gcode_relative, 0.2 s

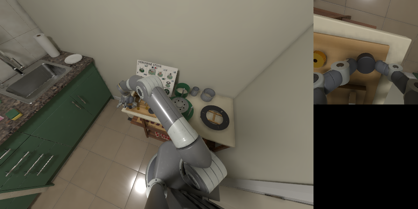R 475 555 833, -1 4 -100, -9 100 4, 28, tips 0 -26 175, 30 113 166, 0 25 177, -30 113 166. Base. Camera 8 173 1710, 53 12 -84, 23 -97 0

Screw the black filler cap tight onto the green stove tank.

G91 G1 X0.0 Y0.1 Z0.8 A0.0 B0.0 C0.0 S13.8
M100 (index) 0.0 -4.9 2.6
M100 (ring) 0.0 -4.9 2.6
